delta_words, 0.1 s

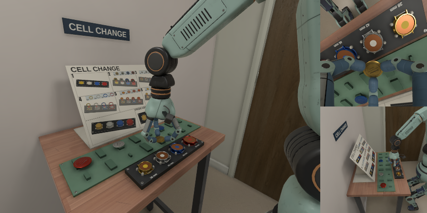R 5 260 432, 0 100 2, -96 0 27, 30, tips 0 -25 132, 19 11 132, -19 11 132. Base. Camera 1179, 1 31 95, 100 -3 0

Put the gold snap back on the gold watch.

R left 24 down 1 near 55 tipnear 1 close 15t500503498i497497498m502499498 B500500500
